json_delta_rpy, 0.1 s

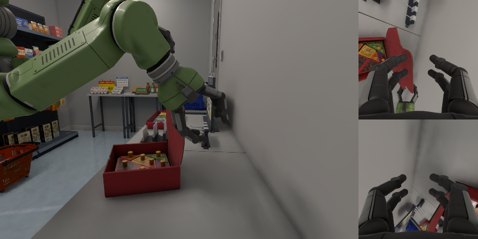R 731 -139 973, 63 22 -74, -75 -5 -66, 48, tips 18 -32 147, 18 32 147, -18 32 147, -18 -32 147. L 642 127 1142, 64 5 -77, 77 5 64, 46, tips 18 31 147, 18 -31 147, -18 -31 147, -18 31 147. Base. Camera 609 -551 1083, 13 97 -23, 99 -13 1

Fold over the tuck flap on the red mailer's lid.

{"left": {"position": {"x": 14.0, "y": -15.8, "z": -0.7}}}
